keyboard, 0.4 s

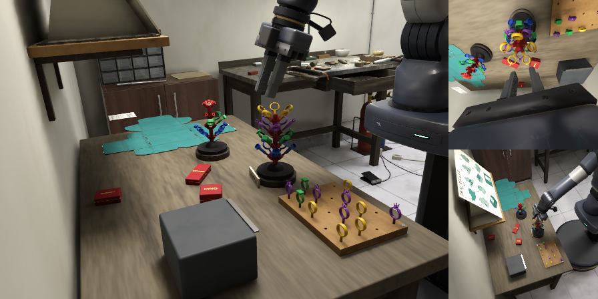R 77 140 685, -34 94 -3, 45 14 -88, 27. Base. Camera 1151, -2 36 93, 100 6 0

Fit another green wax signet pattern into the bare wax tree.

> d33 f7 s37 i17 q42 j9
